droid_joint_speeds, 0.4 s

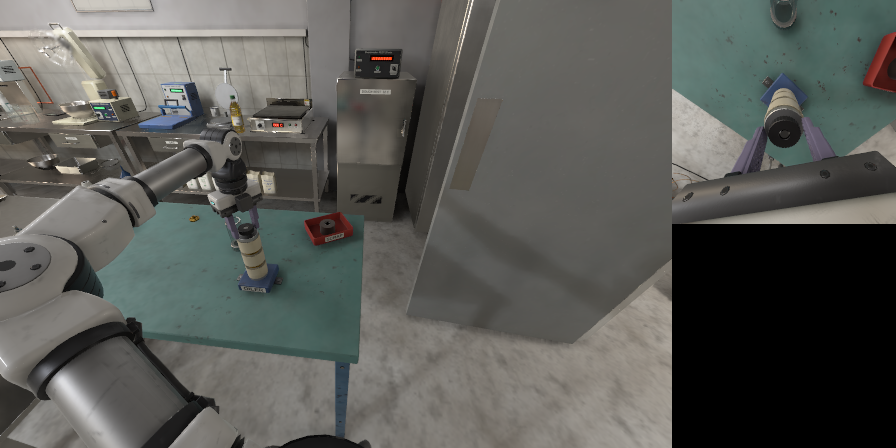R joints -57 111 92 81 69 92 -63, 795 152 205, 0 0 -100, 64 -76 1, 49. Torso joints 643. Base. Camera 256 -12 599, 79 -12 -60, -14 -99 0

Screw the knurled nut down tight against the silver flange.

[0.01, 0.02, 0.03, -0.01, -0.03, -0.01, -0.29, 0.73, 0.000, 0.000, 0.000, 0.000]
